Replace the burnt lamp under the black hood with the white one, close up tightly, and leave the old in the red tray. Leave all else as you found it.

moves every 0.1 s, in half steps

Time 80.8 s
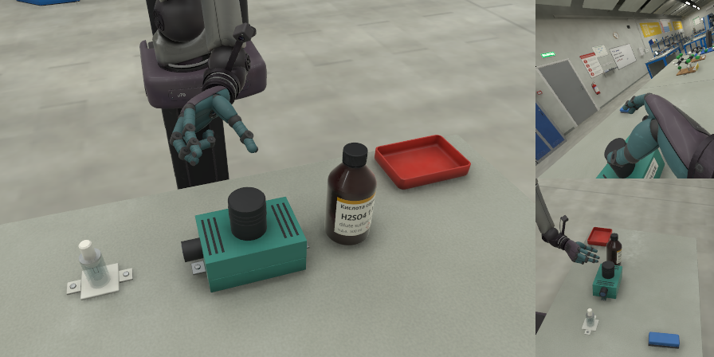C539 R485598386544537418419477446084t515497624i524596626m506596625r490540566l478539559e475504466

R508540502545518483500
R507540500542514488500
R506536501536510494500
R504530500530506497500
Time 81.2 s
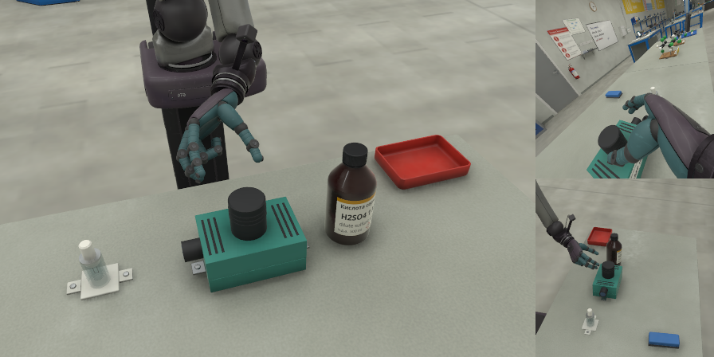C539 R486604386540550424413494450084t515497624i524596626m506596625r490540566l478539559e472502471

R502522501521504501500
R500512500512502500500
hold
hold
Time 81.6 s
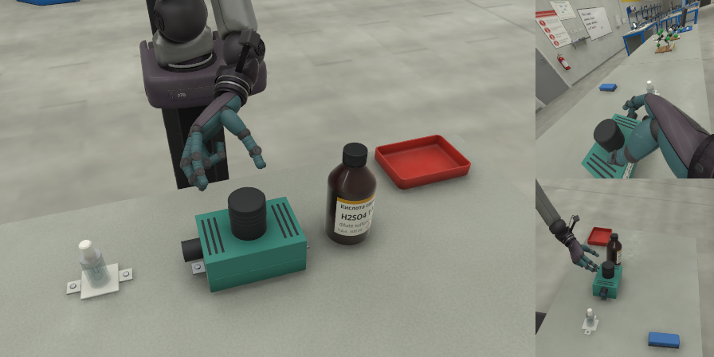C539 R487608386539559429412500452084t515497624i524596626m506596625r490540566l478539559e471502471

hold
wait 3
R496496502
hold
hold
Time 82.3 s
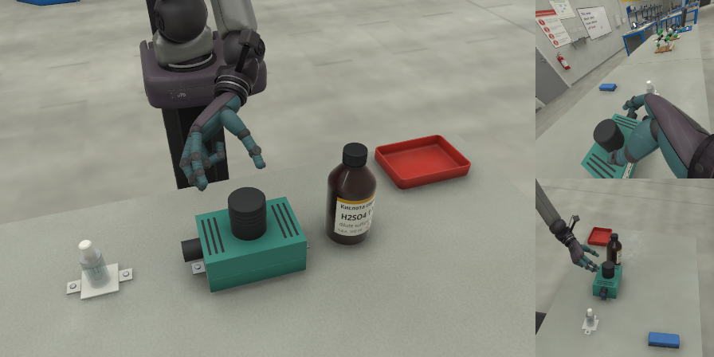C539 R487608386539559429412500452084t515497624i524596626m506596625r490540566l478539559e471502471

hold
R498502499t500502500m500499500
R503510488t500506500i500496500m500495500
R510520476
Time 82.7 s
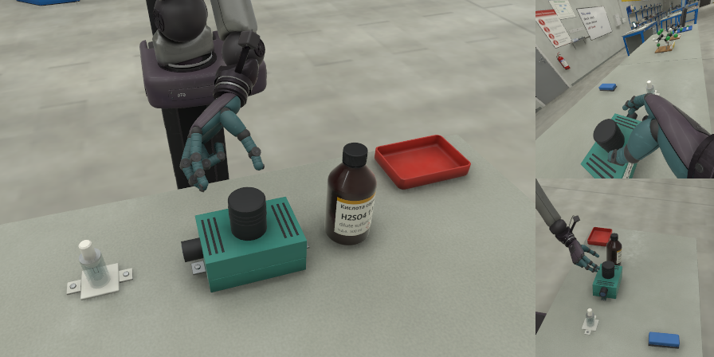C539 R487609385539559429412500452078t515500624i523594626m506594625r490540566l478539559e471502471

R516528463t500506500m500495500e537524459
R519532458t500505500i500497500m500495500
R519532458t500505500i500496500m500495500
R518530462t500505500m500495500
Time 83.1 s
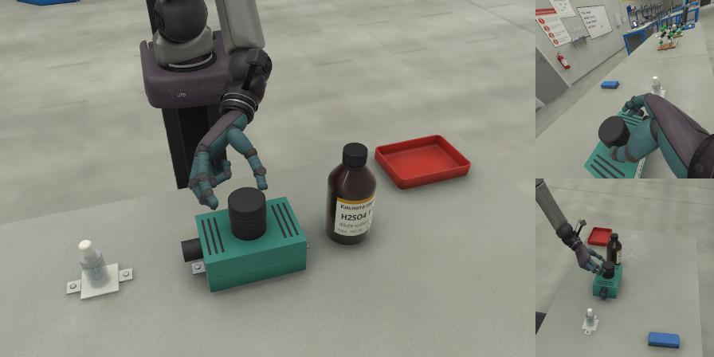C539 R490614379539559429412500452067t515507624i523590626m506588625r490540566l478539559e477506464

R513524471t500505500i500496500m500495500
R510518480t500505500i500496500m500495500
R505510489t500499500i500496500m500495500
Rt500499500i500496500m500495500
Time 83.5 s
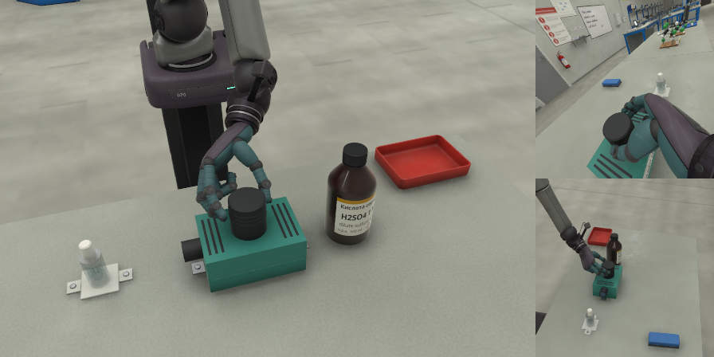C539 R492616375539559429412500452060t515508624i523585626m506582625r490540566l478539559e480509460

Ri500496500m500495500
Rt500501500i500496500m500495500
Rt500501500i500496500m500495500
Ri500496500m501500500
Ri500495500
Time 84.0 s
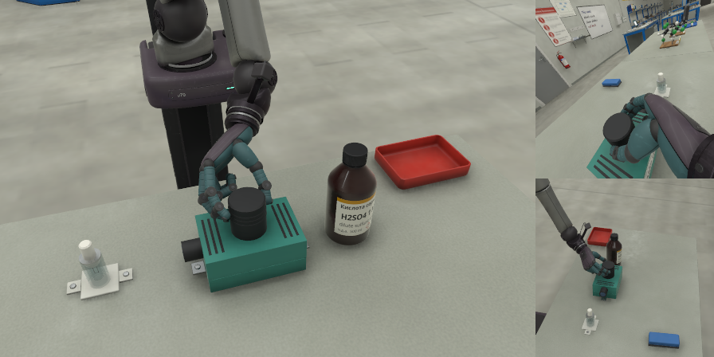C539 R492617375539559429412500452057t515507624i523580626m506577626r490540566l478539559e480509459

Ri500495500
Ri500494500
Rt500512500i500495499m499494499
Rt502537493i499484496m499483495r500501498l501500498
Rt505556481i497473492m499474490r500500497
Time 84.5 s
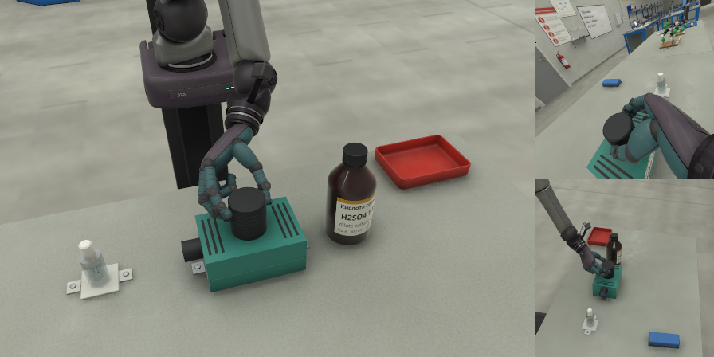C539 R492617375539559429412500452052t515509624i524576625m506576625r490540565l478539559e480509459

Rt506560475i497470490m499472488l501500497
Rt507561474i497467489m499470487r500500497
Rm499469487r500500497l501500498
Rl501500498
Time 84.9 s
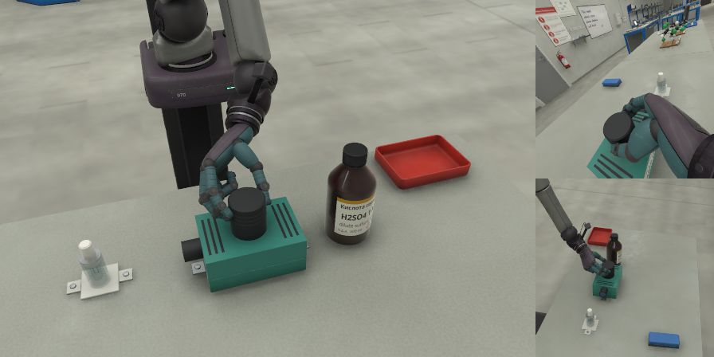C539 R492617375539559429412500452050t515511625i524576625m508576625r490540562l479539556e480509459

Rr500500497l500500498
hold
Rr500501497l500500498
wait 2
R498484499r500501498l500501499
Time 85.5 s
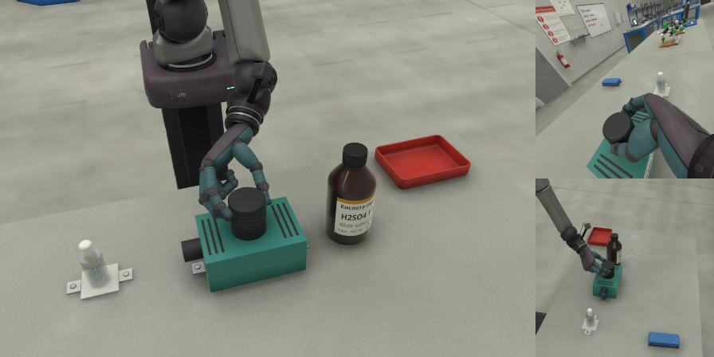C539 R492617375539559429412501452050t516511625i525576625m509576625r490541558l479539553e480509459

R498470499
R497452501
R495440504r499501499l500501499
R496424502
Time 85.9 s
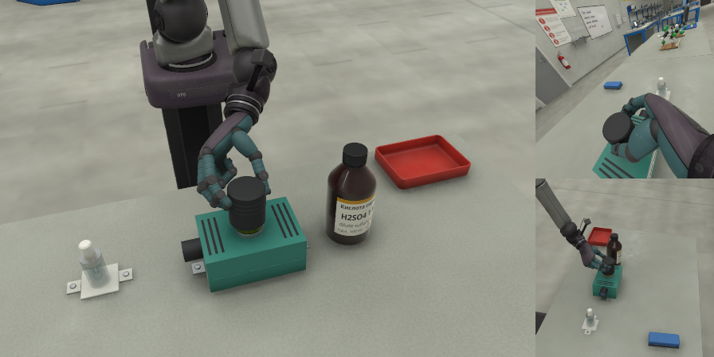C539 R492610375539559429412500452050t514510625i525575625m510576625r490542556l478541552e477506464

R494414506500502500500
R480436530500512500500
R462476559500524500500t509561473r500501500l500501500
R445528586500536500500
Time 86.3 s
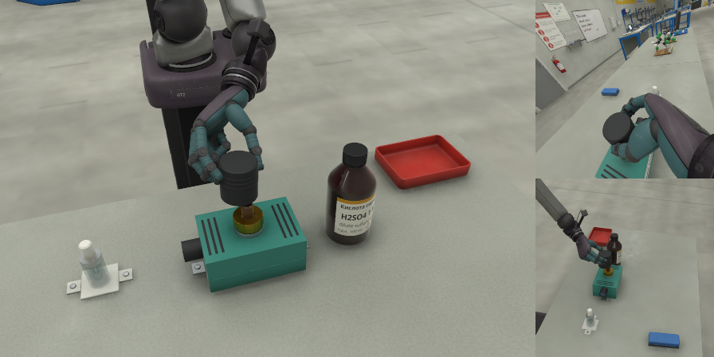C539 R489602380534559426409500459050t514511625i525575625m510576625r490542556l478542551e471501473

R434564600500544500500
R427588608500548500500
R426598610500550500500
R433604598499544502500t510561472
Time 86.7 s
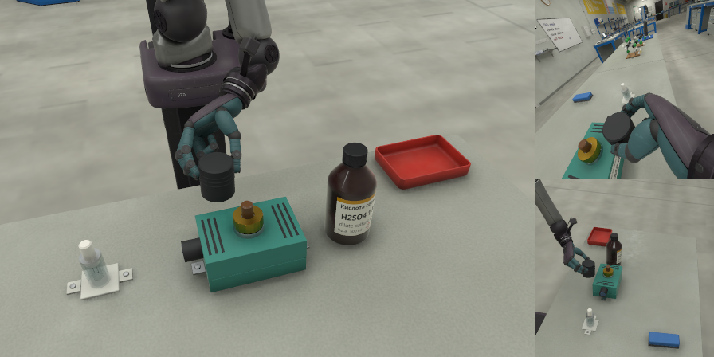C539 R479613394517559421402501479050t515511625i525575625m510576625r490543556l478542551e477504470

R444606581499536502500
R462600554499524502500
R477586530500514500500
R489566514
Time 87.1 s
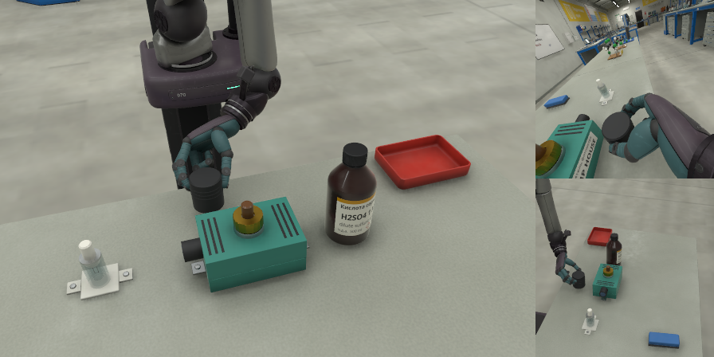C539 R472630404504558419400500495050t519510625i525575625m510575625r490543556l478542551e491514459

R494544506
R496526502
hold
hold
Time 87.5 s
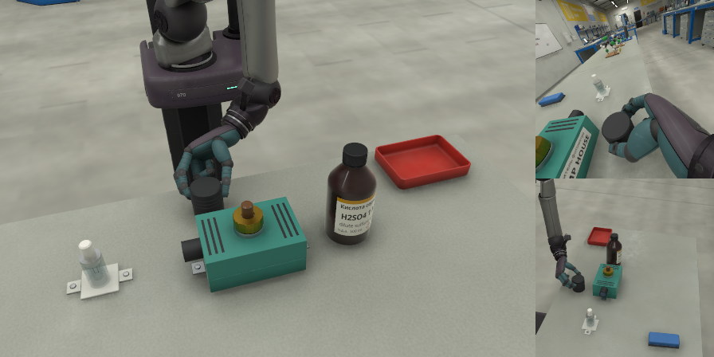C539 R471634404503559419400500496050t519510625i525575625m510575625r490543556l478542551e495519455

hold
hold
Rt503550484i496476494m496477492
R499498502500498500500t501518498i499492499m498492498
Rt500499500i500501500m501501500
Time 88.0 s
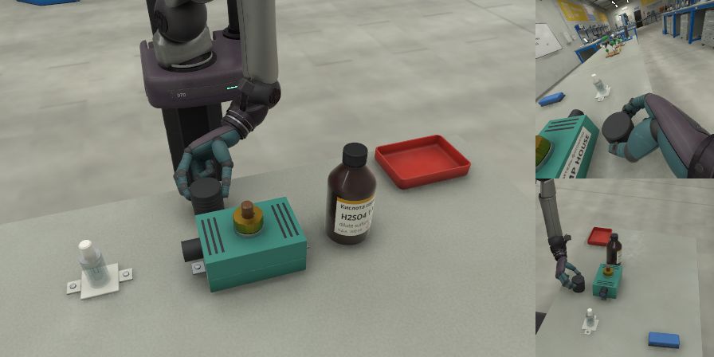C539 R471634404503559419400500496051t519510625i524576626m508576625r490543556l478542551e495520455

Rt500496500i501503500m502503500
R497498501500498500500t500495500i500505500m502505500
Rt499488499i500516500m499516500r500500503l501498503
R496496502t498491499i499514500m498515500r500499504l500499503
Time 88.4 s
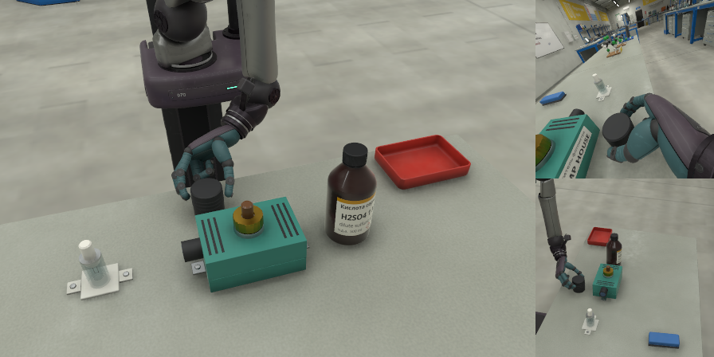C539 R471634404504559419400500495065t518503625i525583626m510582625r490543557l478542552e495519455

R496492502t497497500i499508500m497509500r500498507l500499504
R496482510500502500500t498503500
R500470516503504499500t498504500m498499500r500500503l501498504
R507446511513506498500r500500502
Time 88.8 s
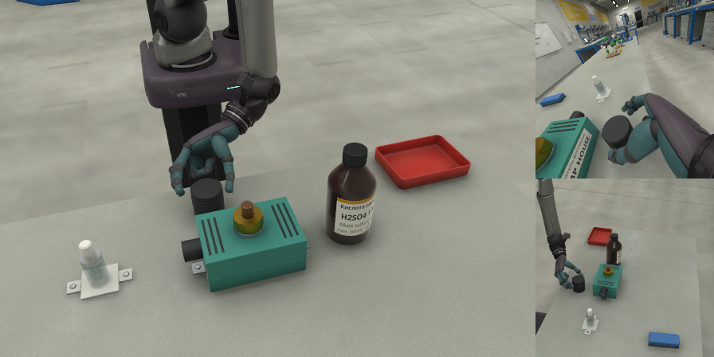C539 R471632405504559419400500495076t516501624i524591626m507592625r490541563l478540556e493517457

R520424498525508497500r500500502l501499503
R534418467543512496500
R546422437557514495500r500500502
R556432412569516495500r500499501
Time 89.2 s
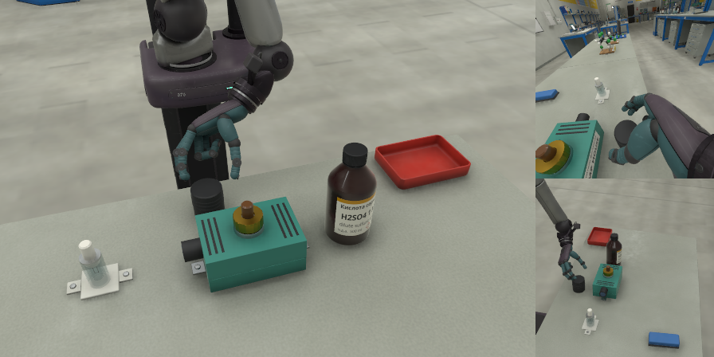C539 R475621402500572431400501502075t515502624i524591626m506591625r490541565l479539559e479506465

R561436399574514494500
R564440396578514491500
R562444398576514490500
R559450400575514489500
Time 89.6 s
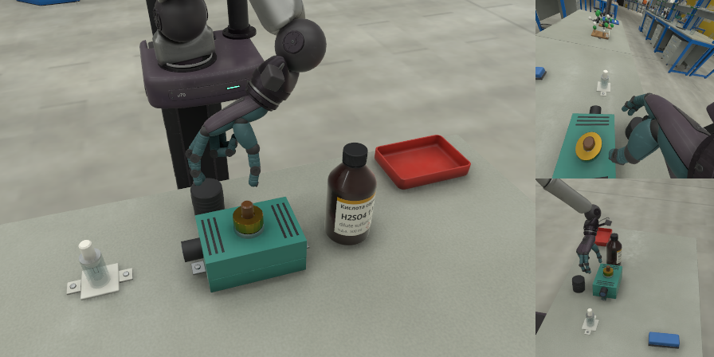C539 R486612386497595469401501513074t515502624i524591626m506591625r490540566l479539559e474508458

R555460407569514491500
R543480426555510491500
R531498449538506495500
R515506472521504496500
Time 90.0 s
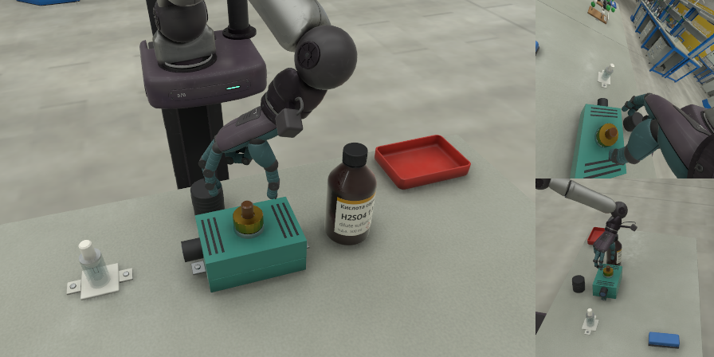C539 R492609376499600496402500519074t515502624i524591626m506591625r490540566l479539559e476519442

hold
R500502496
hold
hold
hold
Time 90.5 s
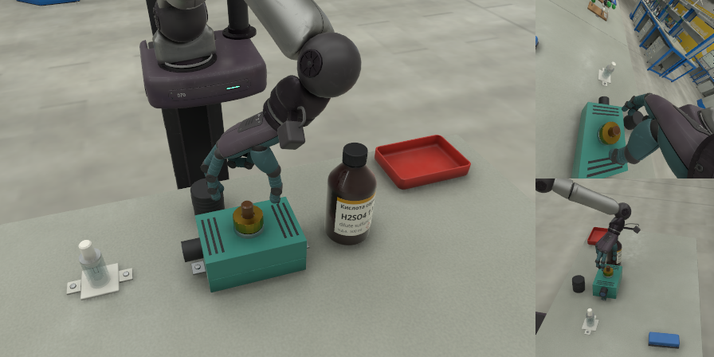C539 R493610375500600500402500520074t515502624i524591626m506591625r490540566l479539559e477522439

R499514502t500506500i500497499m500495500
R499528502
R498540503t500506500i500496500m500495500e512514491
R496544502t500506500i500494500m500495500
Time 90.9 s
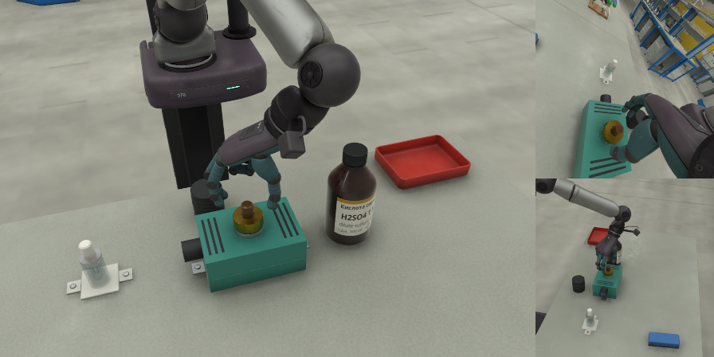C539 R493614375500600500402500520064t515508624i524588625m506586625r490540566l479539559e478523438

R497544501t500505500i500494500m500495500
R497540501t500505500i500495500m500495500
R497532501t500504500i500495500m500495500
R497524501t500504500i500495500m500495500
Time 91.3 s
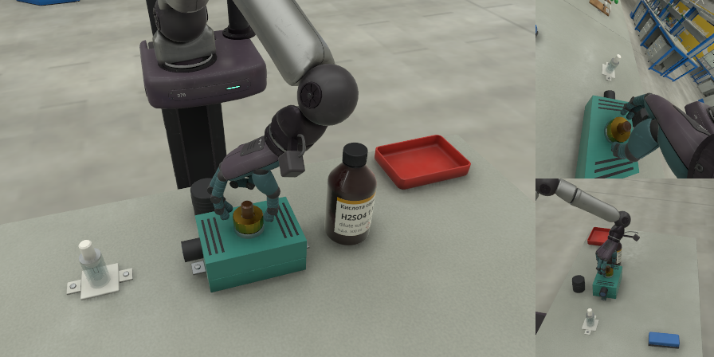C539 R493620375500600500402500520052t515513624i524580625m506580625r490540566l479539559e479525437

Rt500504500i500495500m500495500
Rt500504500i500495500m500495500
Rt500499500i500495500m500495500
Ri500495500m500495500
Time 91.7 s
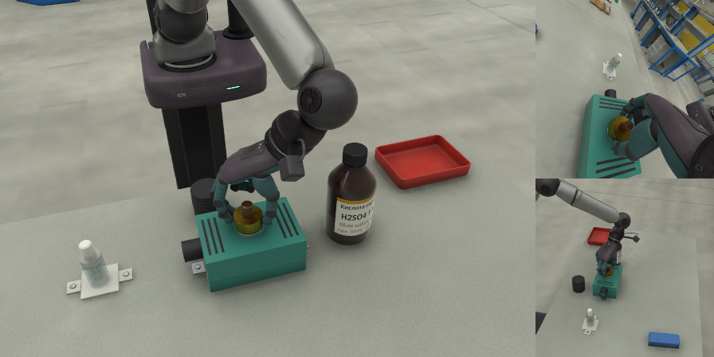C539 R493621374500600500402500520045t515515624i524575625m506575626r490540566l479539559e479526436

Ri500499500m500499500
R499500502t500510499i499497499m500496498r500500499
Rt501521497i499492498m500492497r500500497l500500498
Rt502528495i499488498m500488496l501500497
Rt502525495i499488498r500500497
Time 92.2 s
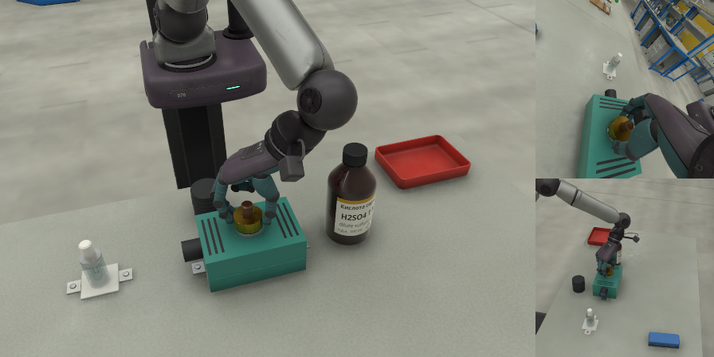C539 R493621374500600500402500520041t515517624i524573625m506573625r490540564l479539557e479526436

Rt502526494i498486497m500486496r500500497l501501497
Rt501525494
Rr500500497l500500498
R496498502500496500500r500501497l500500498
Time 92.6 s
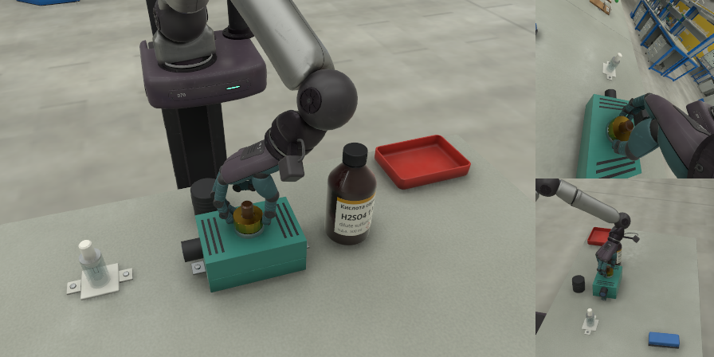C539 R493621375500600500402500520041t515517624i524573625m506573625r490540560l479540554e479526436

R498498503500486500500t501522495i499489498m500489497l500500498
R499498502500470500500t500518497i499491499m500491498r500501497l500501498
R497498501500440500500r500501498l500501498
R497498501500412500500
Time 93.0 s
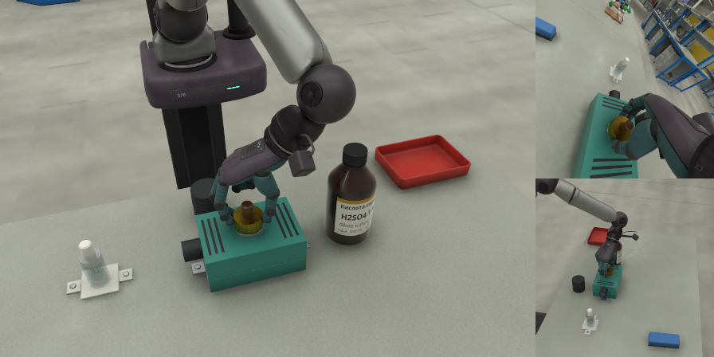C539 R493621374500600500400500507041t515517624i524573626m506573625r490541557l478541552e479524438

R496500502500388500500i499490498r500501499l500501499
R496500502500374500500e458436561
R496500502500366500500t501520496m500490497r499501499
R498498503500364500500t501523495i498490498m500489497r499501499
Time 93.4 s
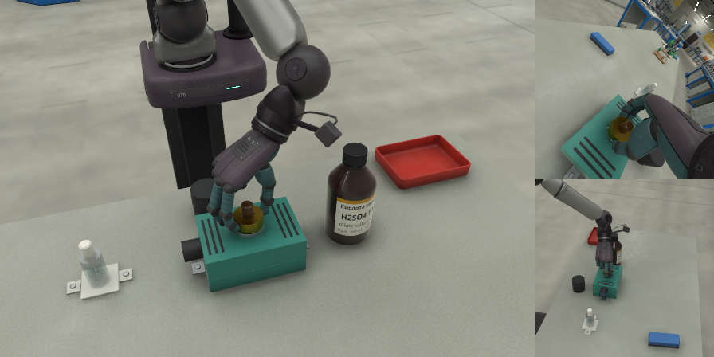C539 R493621374500600500415500447041t515516625i524572625m506573625r490542556l478542551e473515446

R498498503500368500500t501526494i498488497m500488496
R498498503500382500500t501527493
R497500505498416499500r500501500
R497500505498452499500t501526494i498487497
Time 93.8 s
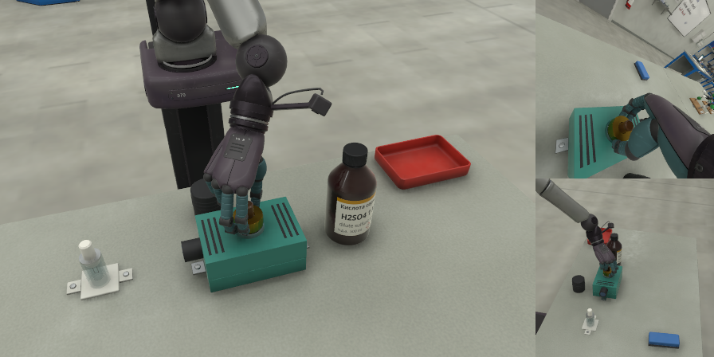C539 R493621374500600500467500406040t516518624i524574625m506573625r490543556l478542551e464508453

hold
hold
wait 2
R499498502500500500500
hold
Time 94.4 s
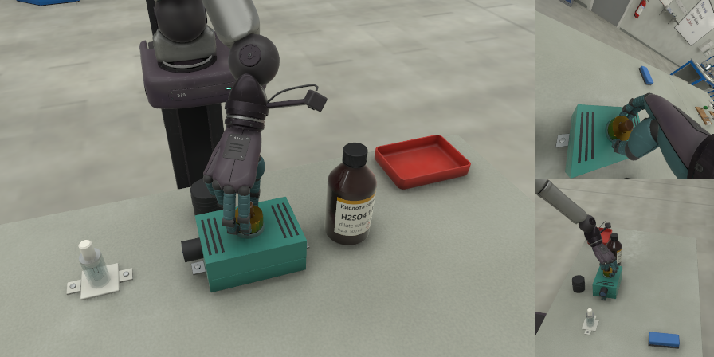C539 R493621374500600500473500404041t516518624i524574625m506573625r490543556l478542551e462507454

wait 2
R496500502t500521495i499488497m499488496
Rt500509499i499495499m500495499
Rt500499500i500501500m500501500
R491500499t500497500i500503500m501503500
R470500488501504498500t500495500i500504500m500504500
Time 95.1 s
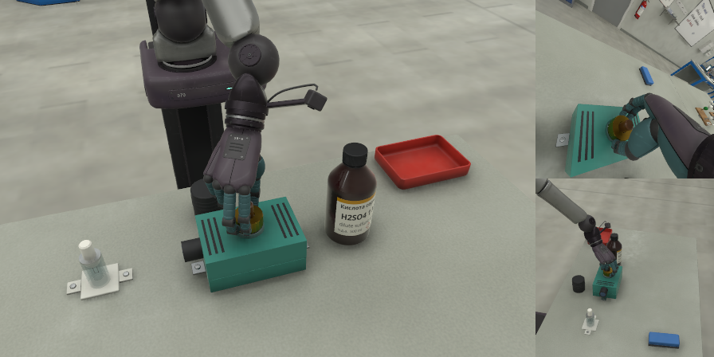C539 R493621374500600500473499404044t516517624i524576625m506575626r490543556l478542551e462507454

R447498475501510498500t499486500i499513500m500514500r500498503l501498502
R444498457500512500500t499485500i499513500r500497504l501497503
R455498447500514500500t499488499r500498507l500499504
R474498442500512500500t499495500i500503500l500499503
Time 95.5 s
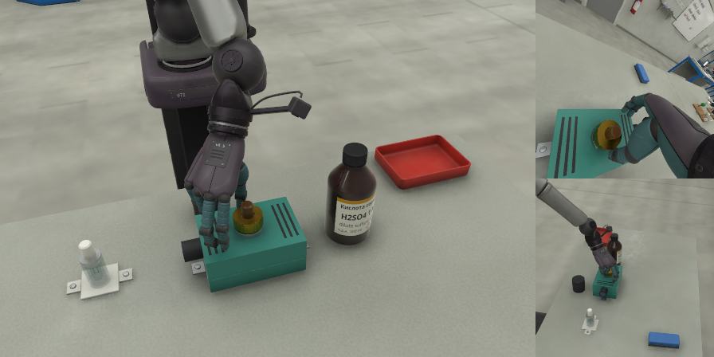C539 R487621370500600500469500405071t515502624i524588625m506588626r490541559l479539553e460509452

R491496445500512500500t500501500r500499503
R509496451498512499500t503506501r500500502l501500502
R526496462498512499500t508508501r500500502l501500502
R541496478498512499500t512507502r500500502
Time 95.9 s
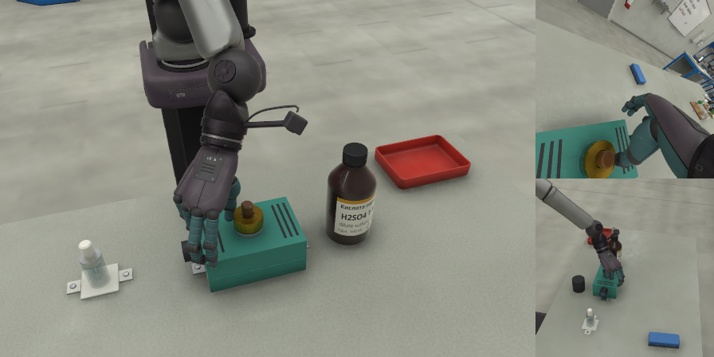C539 R484621362500600500463500407073t504501623i524590626m506590626r490540564l479539557e460512447

R551498493498514499500t516504502r500500502l500500502
R552500515498514499500t518499501
R546502533500514500500t518491501l500500502
R528504550500514500500t511484500
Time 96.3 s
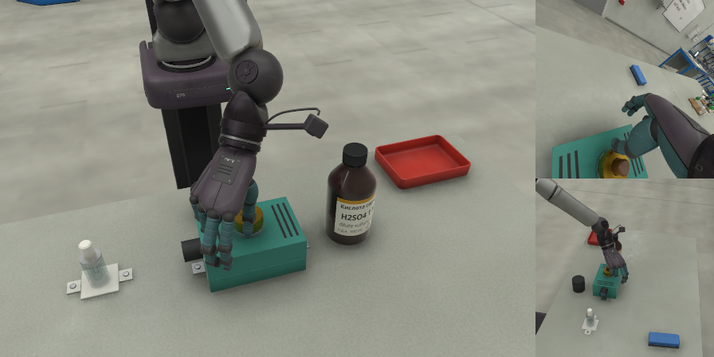C539 R491620361500600500458500409056t522519624i524590626m506590626r490540566l478539559e463513446

R508504556500512500500t503481500
R485504552500512500500t498483499
R467500543500512500500t492489499
R454500528500512500500t490494499
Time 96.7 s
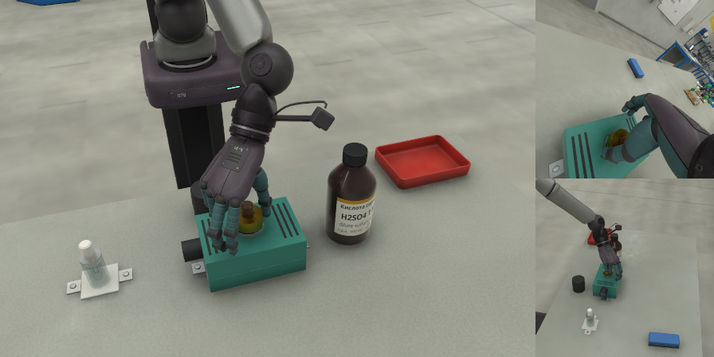C539 R492621368500600500452500412075t528499624i524590626m506590626r490540566l478539560e464511449

R451498512500512500500t489499500
R450498493500512500500t490504500
R455498477500512500500t491507500
R467498461500512500500t495510500
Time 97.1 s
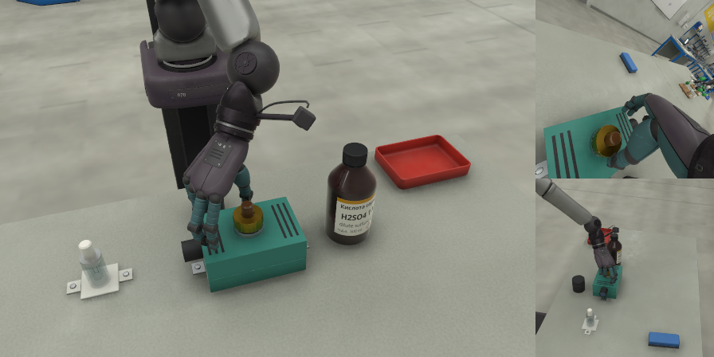C539 R485621370500600500446500416080t512494623i524590626m506590626r490540566l478539560e462510450

R484498453500512500500t501511501
R506498455500512500500t506509501e515522472
R526498465498512499500t509507501
R540498480498512499500t512504501
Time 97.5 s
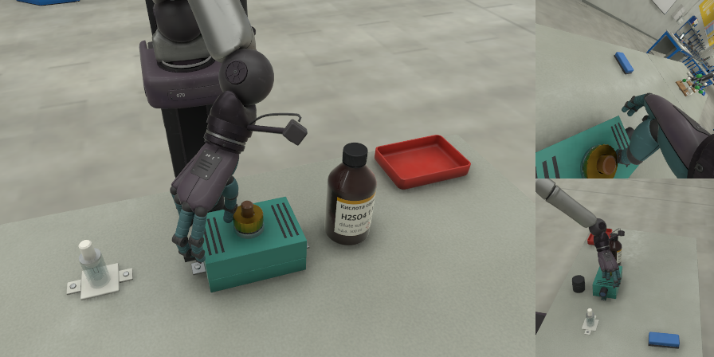C539 R482621363500600501442500419069t505506623i524590626m506590626r490540566l478539560e463513446

R551500496498512499500t514499501
R549502516500512500500t514492501
R542504535500512500500t510486501
R526504549500512500500t504482501
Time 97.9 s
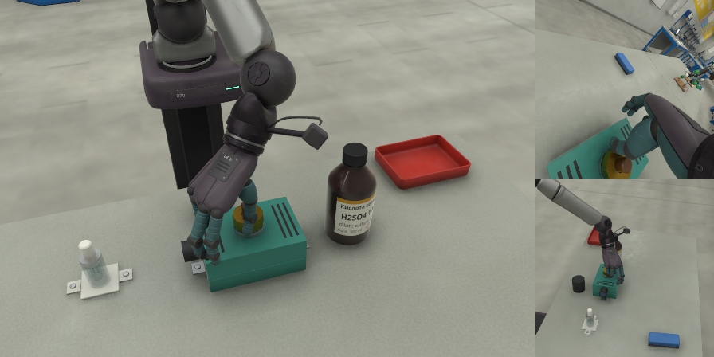C539 R489620362501600500436500423057t524518624i524590626m506590626r490540566l478539560e466514445

R508504556500512500500t497480500
R486504554499510502500t494483499
R469500542499510502500t492491499
R456498527500510500500t490497500
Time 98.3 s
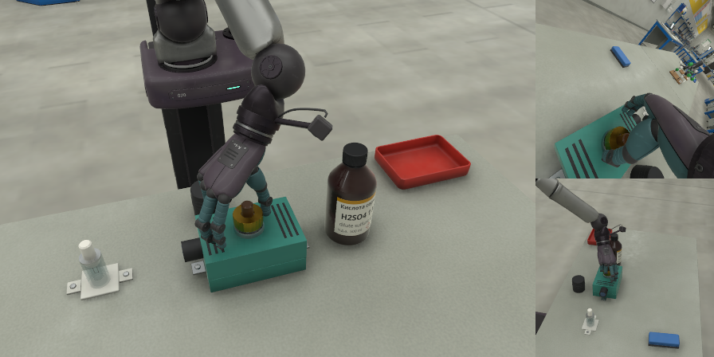C539 R489621370500600500432500427080t524495623i524590626m506590626r490540566l478539560e467512448

R450498509500510500500t490502501
R450500490500512500500t490506501
R455498475500512500500t492509501
R471498463500512500500t497512501
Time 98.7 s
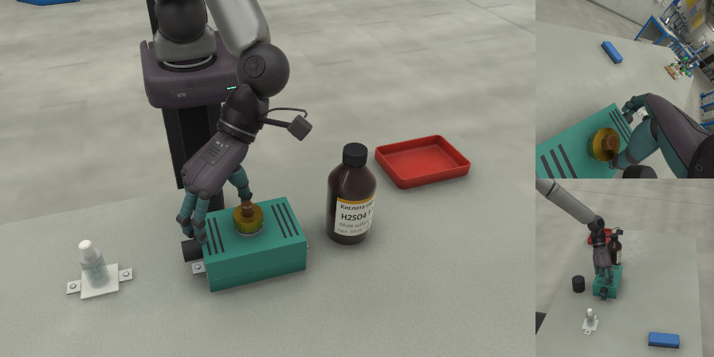C539 R482621371500600500428500431081t508493623i524590626m506590626r490540566l478539560e465511449

R489498456500512500500t503513501
R509498459500512500500t508512501
R526498465498512499500t512509501
R543500479498512499500t515503501
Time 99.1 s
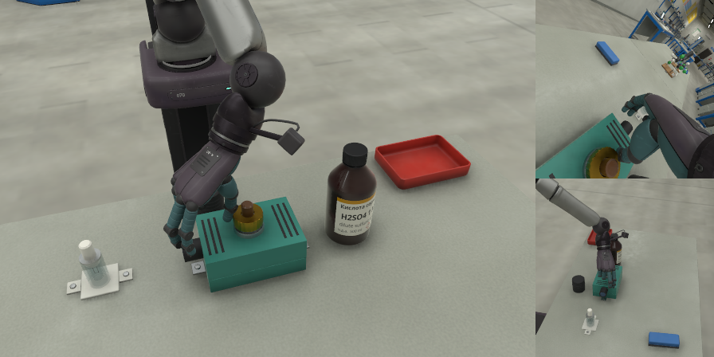C539 R481621365500600500424500435063t505512623i524590626m506590626r490540566l478539560e465514445

R550500498498512499500t515497502
R550502518500512500500t512490501
R541504537500512500500t507485501
R525504548500512500500t500481501
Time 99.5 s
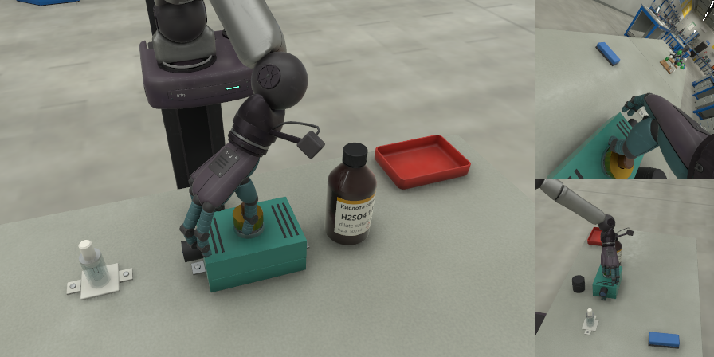C539 R488620364500600500420500440057t527517624i524590626m506590626r490540566l478539560e469516443

R511504556500510500500t494480500
R508504552t492485499
R514502539500504500500t491493499e517492515
R523500528t489499500
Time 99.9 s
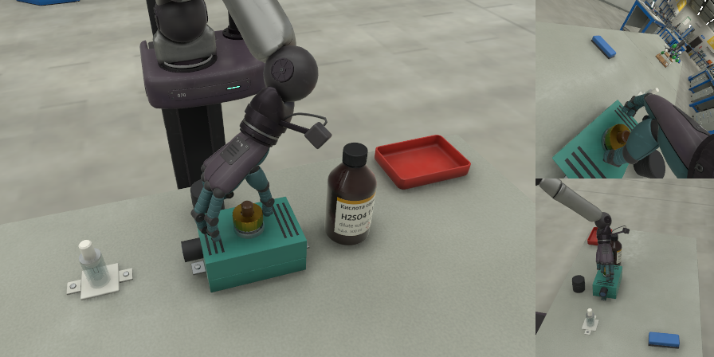C539 R490621372500600500417500444079t521496624i524590626m506590626r490540566l478539560e470514446

R525498520t493506501
R517498515t496508501
Rt500508501
hold
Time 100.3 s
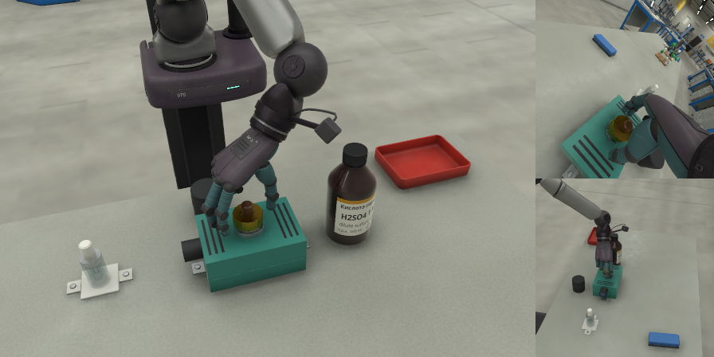C539 R493621374500600500417500444073t515501624i524590626m506590626r490540566l478539560e472514447

hold
hold
Rt500503500i500496500m500495500
R497496501
R497494501i500496500m500495500
